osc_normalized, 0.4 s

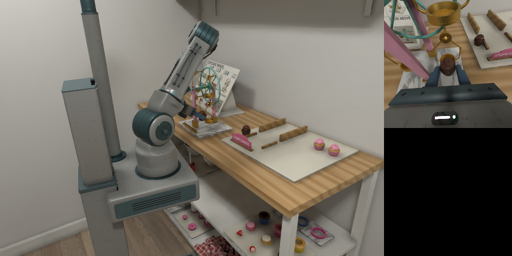R 367 356 960, 81 10 -58, 13 -99 0, 40. Base. Camera -108 -881 1464, 30 87 -39, 94 -35 -5

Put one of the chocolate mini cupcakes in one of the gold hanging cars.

[0.214, 0.025, -0.010, 0.000, 0.000, 0.000, 0.28, 0.000, 0.000, 0.000]
